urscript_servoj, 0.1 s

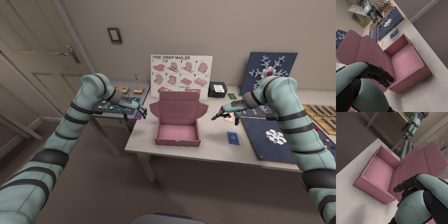R joints 51 42 -9 97 121 -120 4, 525 -200 151, 0 0 -100, 22 97 0, 60, tips 13 -10 103, 13 89 104, 5 36 64. L joints 48 43 -8 102 119 -118 9, 511 200 151, 0 0 -100, -29 96 0, 68, tips 12 1 104, 18 -79 105, 3 -79 105. Torso joints 193. Base. Camera 181 9 534, 70 8 -71, 10 -99 -2
servoj([0.8943, 0.7349, -0.1536, 1.6915, 2.1114, -2.0967, 0.0732]) # right
rq_move(66) # right
set_thumb([0.013, -0.010, 0.103]) # right
set_index([0.013, 0.089, 0.104]) # right
set_middle([0.005, 0.036, 0.064]) # right
servoj([0.8434, 0.7592, -0.1400, 1.7889, 2.0712, -2.0531, 0.1544]) # left
rq_move(41) # left
set_thumb([0.012, 0.001, 0.104]) # left
set_index([0.018, -0.079, 0.105]) # left
set_middle([0.003, -0.079, 0.105]) # left
set_torso([0.193])
set_base([0.000, 0.000, 0.0000])

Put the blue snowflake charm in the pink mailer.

servoj([0.8842, 0.7426, -0.1438, 1.6751, 2.1230, -2.1028, 0.0436]) # right
rq_move(82) # right
set_thumb([0.013, -0.002, 0.103]) # right
set_index([0.012, 0.085, 0.105]) # right
set_middle([0.005, 0.036, 0.063]) # right
set_thumb([0.013, 0.000, 0.104]) # left
set_index([0.017, -0.079, 0.106]) # left
set_base([0.000, 0.000, 0.0002])
